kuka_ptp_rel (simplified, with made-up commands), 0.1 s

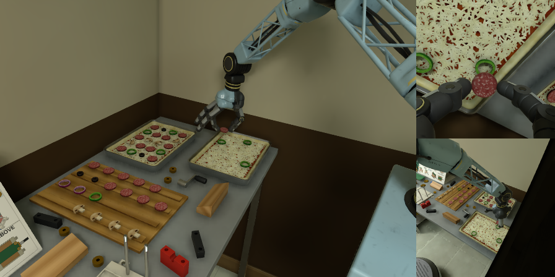R joints 38 58 14 77 -15 41 -67, 790 -403 978, 10 -2 -99, 68 73 6, 34, tips 0 -31 175, 30 112 166, 0 26 178, -30 112 166. Torso joints 667. Camera 175 573 1515, 51 -72 -46, -79 -61 8

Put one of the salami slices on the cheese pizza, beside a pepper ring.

PTP_REL {A1 0.47, A2 1.36, A3 -0.13, A4 -2.12, A5 0.21, A6 0.36, A7 -0.16}
GRIP(18.6)
